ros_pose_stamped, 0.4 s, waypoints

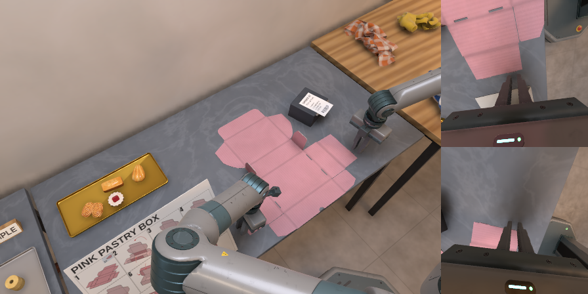R 527 -285 25, -1 -4 -100, -99 -10 1, 15. L 521 272 30, -1 11 -99, -100 7 2, 15. Base. Camera 244 514 1057, 47 -30 -83, -56 -83 -2
right_pose: {position: {x: 0.5267, y: -0.2848, z: 0.0249}, orientation: {x: 0.742, y: -0.670, z: 0.010, w: 0.016}}
right_gripper: {position: 0.0154}
left_pose: {position: {x: 0.5213, y: 0.2720, z: 0.0298}, orientation: {x: -0.681, y: 0.730, z: 0.042, w: 0.034}}
left_gripper: {position: 0.0152}
base: {forward: 0.0000, left: 0.0000, turn_left: 0.000}

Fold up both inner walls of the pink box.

right_pose: {position: {x: 0.5265, y: -0.2854, z: 0.0244}, orientation: {x: 0.742, y: -0.671, z: 0.009, w: 0.017}}
left_pose: {position: {x: 0.5199, y: 0.2774, z: 0.0270}, orientation: {x: -0.679, y: 0.732, z: 0.043, w: 0.035}}
base: {forward: 0.0002, left: -0.0001, turn_left: 0.000}
